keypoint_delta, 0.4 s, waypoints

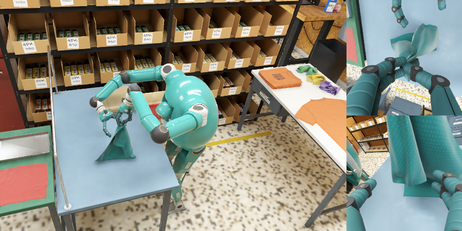R -229 1325 1367, 68 39 -62, -72 21 -66, 100, tips 0 -59 145, 12 58 147, -12 58 146. L -186 1176 1267, -29 95 -10, 89 31 34, 0, tips 0 7 143, 12 -4 144, -12 -4 144. Base. Camera 2279, 6 65 76, 100 -10 0

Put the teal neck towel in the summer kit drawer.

R521520465497501496504499502t500500500i500500500m500500500 L500500500500499500500499500t500480489i500515493m500514493 B500500500
